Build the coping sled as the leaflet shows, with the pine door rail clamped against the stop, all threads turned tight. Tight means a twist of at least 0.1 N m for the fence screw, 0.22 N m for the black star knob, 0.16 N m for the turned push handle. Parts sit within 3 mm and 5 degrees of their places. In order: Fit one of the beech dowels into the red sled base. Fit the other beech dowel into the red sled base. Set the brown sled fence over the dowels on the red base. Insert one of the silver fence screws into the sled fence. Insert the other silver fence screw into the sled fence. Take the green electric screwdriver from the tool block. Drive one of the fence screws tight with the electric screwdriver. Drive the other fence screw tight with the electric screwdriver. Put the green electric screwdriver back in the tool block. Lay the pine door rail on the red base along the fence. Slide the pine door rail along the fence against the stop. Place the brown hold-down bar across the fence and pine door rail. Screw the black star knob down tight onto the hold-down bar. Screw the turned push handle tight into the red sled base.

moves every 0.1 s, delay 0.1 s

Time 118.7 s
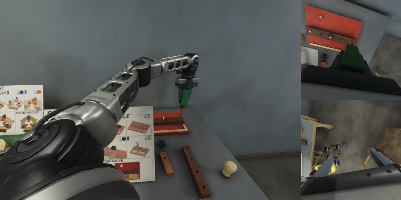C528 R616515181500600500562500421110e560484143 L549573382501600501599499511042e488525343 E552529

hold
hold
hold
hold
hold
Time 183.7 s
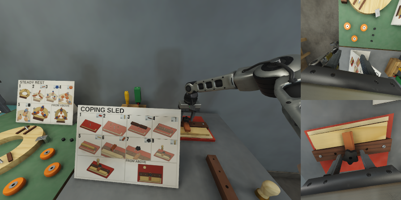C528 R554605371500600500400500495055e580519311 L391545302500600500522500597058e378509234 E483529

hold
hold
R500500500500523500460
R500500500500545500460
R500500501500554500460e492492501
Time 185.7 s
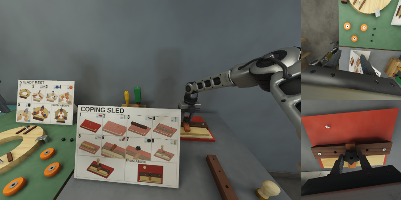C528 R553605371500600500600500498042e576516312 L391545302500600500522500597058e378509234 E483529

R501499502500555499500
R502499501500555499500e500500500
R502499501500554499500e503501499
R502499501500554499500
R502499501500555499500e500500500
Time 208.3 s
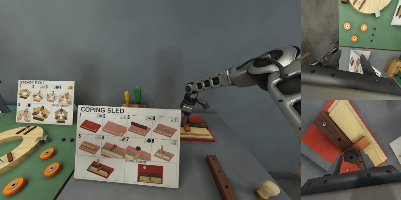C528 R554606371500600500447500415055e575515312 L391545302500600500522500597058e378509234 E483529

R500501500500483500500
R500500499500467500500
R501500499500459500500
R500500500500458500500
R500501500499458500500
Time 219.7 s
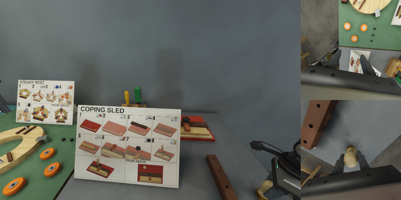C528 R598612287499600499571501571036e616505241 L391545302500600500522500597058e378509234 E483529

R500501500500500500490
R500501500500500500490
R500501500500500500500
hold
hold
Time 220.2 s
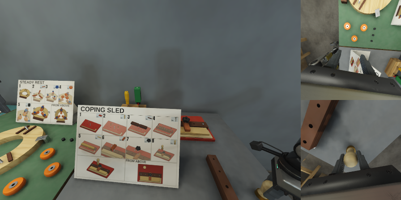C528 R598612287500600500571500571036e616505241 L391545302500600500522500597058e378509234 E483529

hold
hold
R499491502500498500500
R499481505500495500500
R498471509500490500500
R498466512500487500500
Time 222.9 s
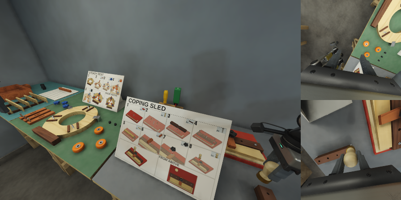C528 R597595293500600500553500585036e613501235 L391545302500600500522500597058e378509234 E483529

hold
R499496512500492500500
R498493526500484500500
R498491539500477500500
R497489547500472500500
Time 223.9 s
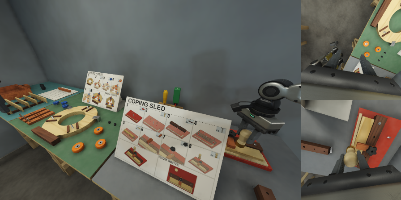C528 R596587325500600500490500599036e621520258 L391545302500600500522500597058e378509234 E483529

R500497552501473500500e487571551
R501502553500475500500e475564552
R500504555501476499500e465544555
R499507555501476498500e461525551
R500511551501478498500
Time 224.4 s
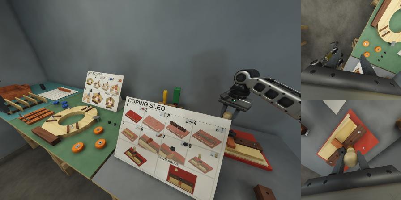C528 R596586353499600500444500583036e611551285 L391544302500600500522500597058e378509234 E483529

R501519536501484498500
R502528520502491499500
R502531509
R502528503
R501517501
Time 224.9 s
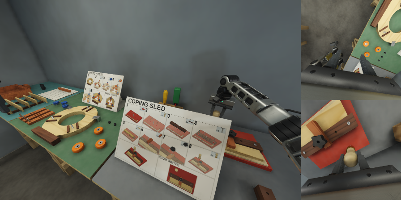C528 R596598369500600500425500566036e599557298 L391545302500600500522500597058e378509234 E483529

R500506500
hold
hold
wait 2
R500500500
R500503500
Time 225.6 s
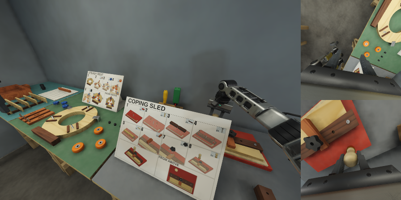C528 R596602369500600501425500566036e600558297 L391545302500600500522500597058e378509234 E483529

R500505500499500500500
R500505500
R500504500
R500505500
R500505500
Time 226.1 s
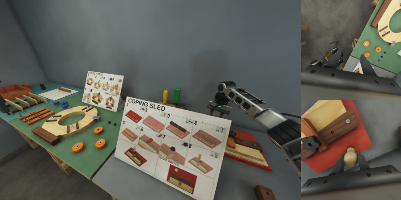C528 R596605369500600500425500566036e599559298 L391545302500600500522500597058e378509234 E483529

R500505500
R500504500
hold
hold
R500501500501522500500
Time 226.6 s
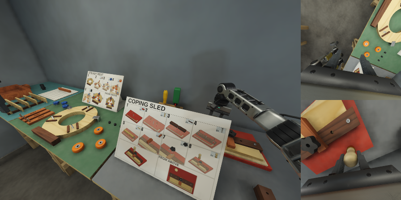C528 R596606369500600500425500566036e599559298 L391545302500600500522500597058e378509234 E483529

R500501500501544500500
R500501500500552500500
R499501500501553500500
R499501500501553500500
R499501501501553500500
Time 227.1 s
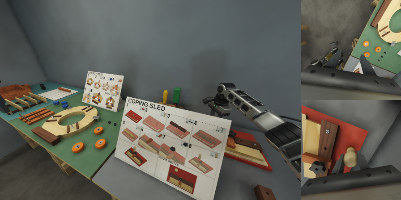C528 R596606369501600500496500600036e598561298 L391545302500600500522500597058e378509234 E483529

R499501501501553500500
R500501501501553500500
R500501501501553500500
R500501501501553500500e499503499
R500501501501553500500
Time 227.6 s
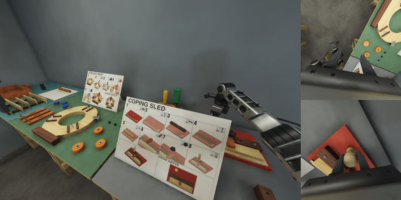C528 R596607369500600499581501559036e596564298 L391545302500600500522500597058e378509234 E483529

R500501501501553499500
R500501501501553499500
R500501501501553499500
R500501501500553499500
R500501501500553499500
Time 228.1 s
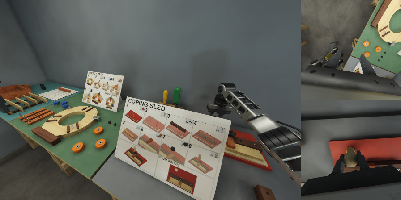C528 R596607369500600500594500466036e595566298 L391545302500600500522500597058e378509234 E483529

R500501501500553499500
R500501501500553500500
R501501501500553500500e496503502
R501501501500553500500
R501501501500553500500
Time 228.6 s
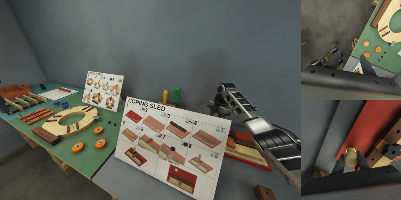C528 R596607369500600500524500403036e592569299 L391545302500600500522500597058e378509234 E483529

R500501501500553500500
R500500500500553500500
R501500500500553500500
R501500500500553500500
R500501500500550500512
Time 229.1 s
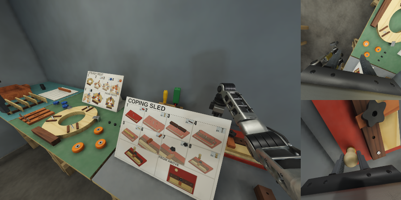C528 R596607369500600500433500426036e588572300 L391545302500600500522500597058e378509234 E483529

R500501500500532500500
R500501500500508500500
R501501500500479500500
R500500500500458500500
R500500500500448500500e512493497
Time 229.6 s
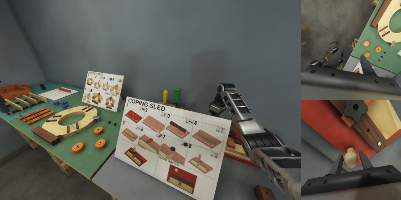C528 R596607369500600500422500438048e586573301 L391545302500600500522500597058e378509234 E483529

R500500500500447500500
R500500500500447500500
R500500500500447500500
R500500500500447500500
R500499500500446500500
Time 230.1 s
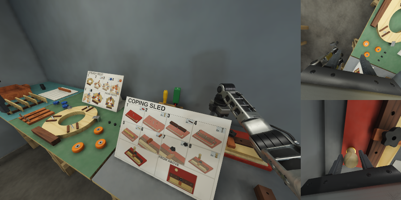C528 R596607369500600500508500400048e591570299 L391545302500600500522500597058e378509234 E483529

R500500501500446500500
R500500501499447500500
R500500500499447500500
R500500499500447500500
R500500500500447500500
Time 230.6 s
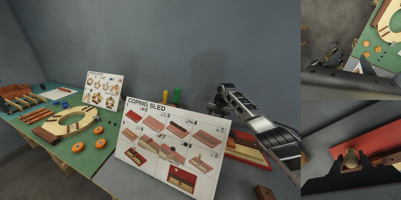C528 R596607369501600500588500452048e594567299 L391545302500600500522500597058e378509234 E483529

R500500500499447500500
R500499500499447500500
R500500500500447500500
R500500500500446500500
R500500500500446500500
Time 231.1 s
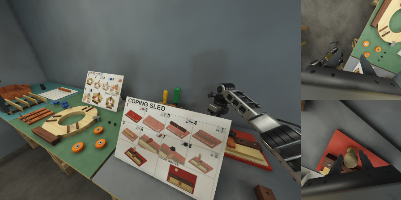C528 R596607369501600500588499547048e596564298 L391545302500600500522500597058e378509234 E483529

R500500500500447500500
R500500500499447500500
R500500500499447500500
R500500500500447500500
R500500500500447500500
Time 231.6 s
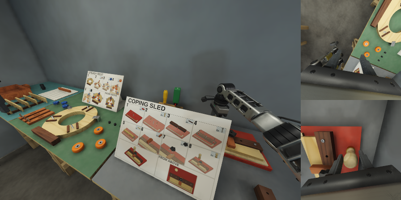C528 R596607369500600500509500600048e598562298 L391545302500600500522500597058e378509234 E483529

R500500500500446500500
R500500500500446500500
R500500500500450500500
R500500500500469500500
R500500500499489500500
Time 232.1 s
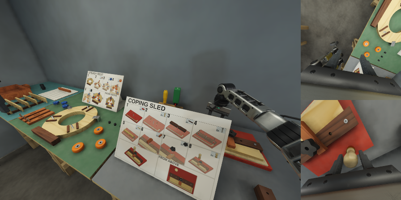C528 R596607369501600500425500566048e599560297 L391545302500600500522500597058e378509234 E483529

hold
R500500500500500500500
hold
hold
R500500500500522500460
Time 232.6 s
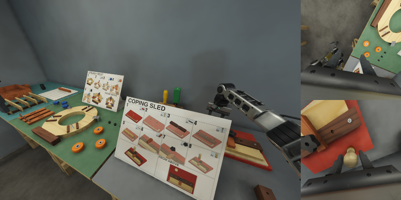C528 R596607369500600500422500563048e599560297 L391545302500600500522500597058e378509234 E483529

R500500500500544500460e500499500
R500500500500553500460
R500500500500554500490
R500500500501554500490
R500500500501553500490
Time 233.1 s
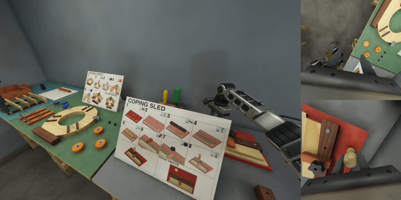C528 R596607369500600500492500600036e599560297 L391545302500600500522500597058e378509234 E483529

R500500501500553500500
R500500501500554500500
R500500501501554500500
R500500500501553500500
R500500501501553500500
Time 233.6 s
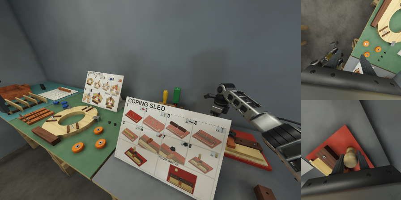C528 R596607369500600500579500561036e597563298 L391545302500600500522500597058e378509234 E483529

R500500501500554499500
R500500501500554499500
R500500501501553499500
R500500501501553499500
R500500501500553499500
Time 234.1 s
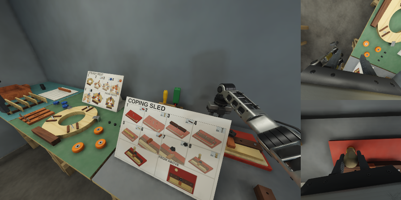C528 R596607369500600500595500467036e595566298 L391545302500600500522500597058e378509234 E483529

R500500501500553499500
R500500501500554499500e497502501
R500500500500554499500
R500499500500553499500
R500499500500553500500
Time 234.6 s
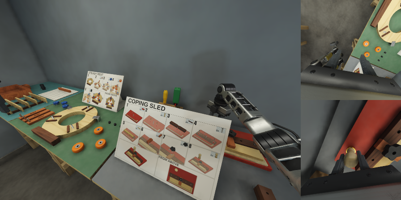C528 R596607369500600500524500403036e593568299 L391545302500600500522500597058e378509234 E483529

R500499500500553500500
R500499500500554500500
R500499500500554500500
R500499500500553500500
R500499500500550500512
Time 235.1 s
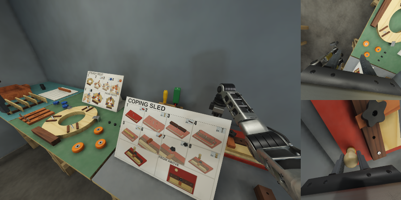C528 R596607369500600500432500427036e588572300 L391545302500600500522500597058e378509234 E483529

R500500500500532500500
R500501500500508500500
R500501500500479499500
R500501500500458500500
R500500500500448500500
